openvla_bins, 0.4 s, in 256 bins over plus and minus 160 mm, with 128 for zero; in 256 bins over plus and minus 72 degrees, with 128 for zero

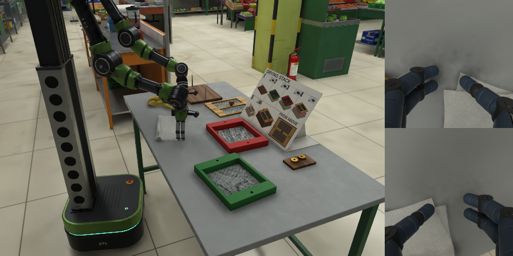R -51 34 1471, 1 90 43, -9 43 -90, 39, tips 0 -29 146, 12 28 147, -12 28 146. L -50 -90 1742, 1 87 49, 11 49 -87, 28, tips 0 23 145, 12 -22 147, -12 -22 147. Base. Camera 746, -1 -89 -46

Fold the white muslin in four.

128 133 130 128 125 127 79 128 128 128 128 128 128 128 128 128 128 128 128 128 128 128 58 128 128 128 128 128 128 128 128 128 128 128 128
